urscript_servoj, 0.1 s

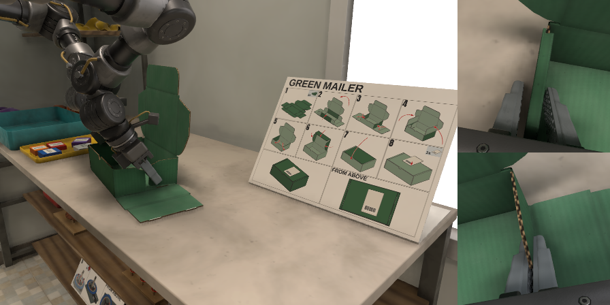R joints 84 -6 -129 107 -76 -41 42, 465 -77 30, 52 -11 -85, -20 -98 0, 2. L joints 85 19 -126 111 -53 -50 -16, 512 158 34, 54 -2 -84, -20 -98 -10, 24. Torso joints 803. Base. Camera 21 -817 354, 65 70 -29, 73 -69 0
servoj([1.4733, -0.1052, -2.2430, 1.8688, -1.3322, -0.7223, 0.7378]) # right
rq_move(250) # right
servoj([1.4778, 0.3331, -2.1996, 1.9439, -0.9179, -0.8688, -0.2863]) # left
rq_move(200) # left
set_torso([0.803])
set_base([0.000, 0.000, 0.0000])

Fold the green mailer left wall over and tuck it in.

servoj([1.4612, -0.1075, -2.2512, 1.8478, -1.3207, -0.7298, 0.7265]) # right
rq_move(255) # right
servoj([1.4239, 0.3364, -2.1778, 1.8907, -0.9230, -0.8935, -0.3286]) # left
rq_move(191) # left
set_torso([0.801])
set_base([0.000, 0.000, -0.0004])
